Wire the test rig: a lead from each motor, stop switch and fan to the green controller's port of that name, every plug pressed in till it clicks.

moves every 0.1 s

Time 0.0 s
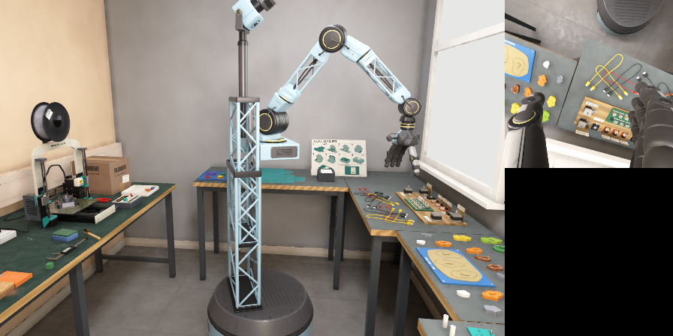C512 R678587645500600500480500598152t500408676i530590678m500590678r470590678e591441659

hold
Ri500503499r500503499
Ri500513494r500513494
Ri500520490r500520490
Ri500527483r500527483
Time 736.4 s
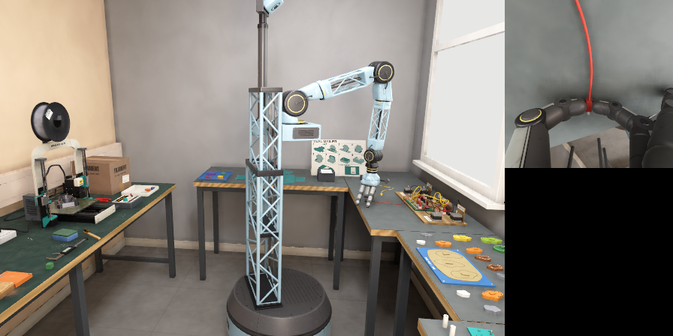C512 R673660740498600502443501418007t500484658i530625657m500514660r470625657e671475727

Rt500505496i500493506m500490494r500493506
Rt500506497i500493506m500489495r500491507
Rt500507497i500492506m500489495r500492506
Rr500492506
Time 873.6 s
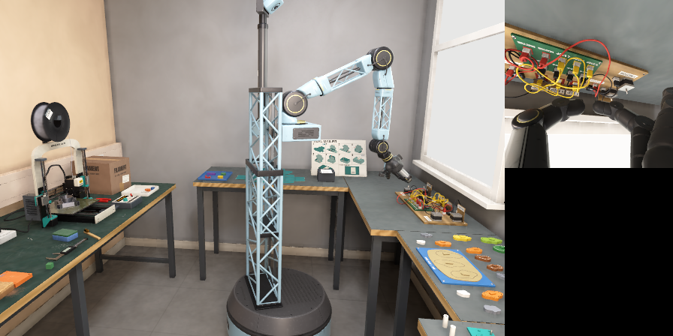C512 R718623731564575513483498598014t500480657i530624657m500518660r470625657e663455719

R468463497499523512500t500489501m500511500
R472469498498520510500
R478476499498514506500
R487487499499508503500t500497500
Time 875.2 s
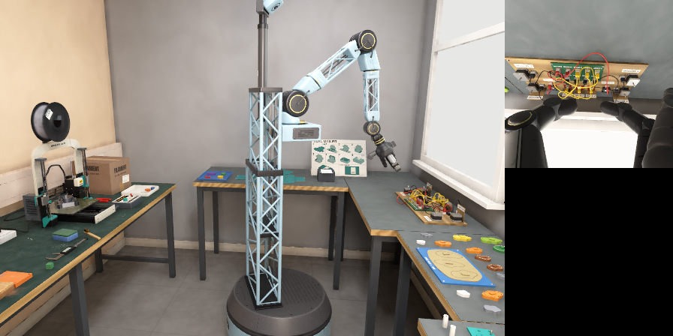C512 R705609729554584493513500599036t500469658i530625657m500528660r470625657e648436735

done
